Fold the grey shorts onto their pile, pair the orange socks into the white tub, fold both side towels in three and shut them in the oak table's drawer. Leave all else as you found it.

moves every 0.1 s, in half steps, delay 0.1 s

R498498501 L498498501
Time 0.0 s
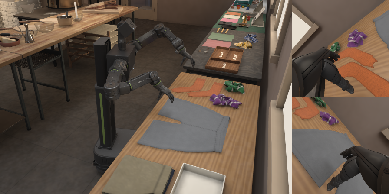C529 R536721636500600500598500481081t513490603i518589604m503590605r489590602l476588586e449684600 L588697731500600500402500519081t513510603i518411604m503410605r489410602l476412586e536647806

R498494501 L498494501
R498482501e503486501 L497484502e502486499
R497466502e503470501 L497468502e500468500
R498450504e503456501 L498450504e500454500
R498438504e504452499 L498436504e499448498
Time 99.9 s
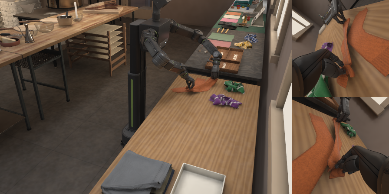C529 R589736715500600500599500514000t510544602i517535603m502549606r489539602l477540591e522655661 L650736758508599493540503592000t512468605i518456605m501459607r490462602l477461592e619665839

B471504500
hold
L508506494503500501500
hold
R500500500 L500500500
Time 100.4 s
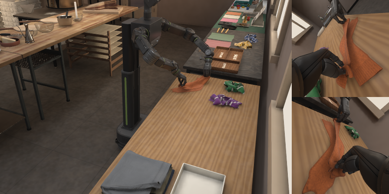C529 R578736722500600500599500514000t510544602i517535603m502549606r489539602l477540591e512655669 L639736765508599493539503592000t512468605i518456605m501459607r490462602l477461592e608666845

hold
hold
hold
hold
hold
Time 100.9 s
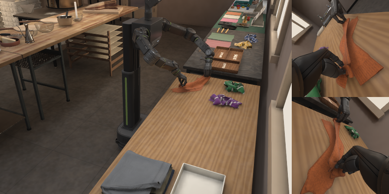C529 R578736722500600500599500514000t510544602i517535603m502549606r489539602l477540591e512655668 L639736765509599494539502592000t512468605i518456605m501459607r490462602l477461592e608666845

hold
hold
L495498503
R495504503500498500500 L489502502501498502500
R493508507500496500500 L482508505
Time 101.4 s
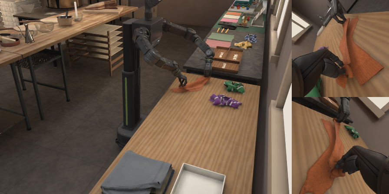C529 R578736722500600500599500514000t510544602i517535603m502549606r489539602l477540591e512655668 L639736765509599494539502592000t512468605i518456605m501459607r490462602l477461592e608666845

R491512508 L476512504501496504500
R490512510499494498500 L473512507501496504500
R490512510 L473512507502496506500
R490512510499494498500 L473512507502496506500
R490514510 L475514505
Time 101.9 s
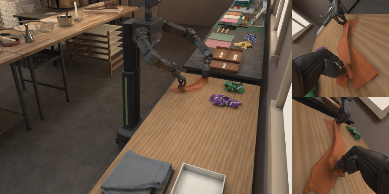C529 R577738723500600500598500518000t510544602i517535603m502549606r489539602l477540591e512657669 L634738766506600495537502593000t512468605i518456605m501459607r490462602l477461592e608666847

R490516510 L475514505
R491516511 L476516504
R491516511 L476516504
R491518511 L476516504
R490516510 L476514504
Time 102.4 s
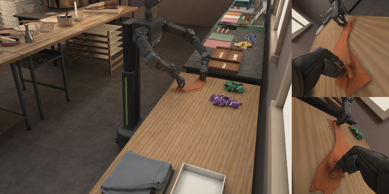C529 R575742726500600500598500519000t510544602i517535603m502549606r489539602l477540591e512660669 L629742767504600496536503593000t512468605i518456605m501459607r490462602l477461592e607668849

R493512507 L482510502
hold
hold
hold
hold
R498502501t507524486l500501500 L498504501t505468482l500499500
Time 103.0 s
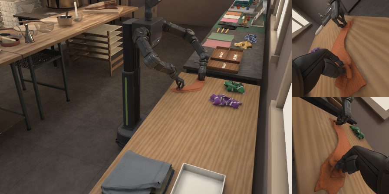C529 R574744727500600500598500519000t510544602i517535603m502549606r489539602l477540591e512662670 L626744767504600496536503593000t512468605i518456605m501459607r490462602l477461592e606669850

R497506499501500502500t505512493i500499499m502496497r499507502l498507502 L498508501t503479490i498508496m502504497r499496500l498494501
R496508501t503487502i501518504m502509500r499517502l497517502 L499510503t501502498i499490500m501488500r498480502l497481502
R493508500t503470503i501527503m501513500r500525500l500525500 L502508506t500520500i500479500m501474500r499473501l499475500
R490504500t503468503i501527502m501514500r501523500l501520499 L503504508t500524501i500482500m501476499r500475500l502477499
Rt502473502i499520500m500512500r501513499 L501500509t500521500i500485499m502485498r501487498
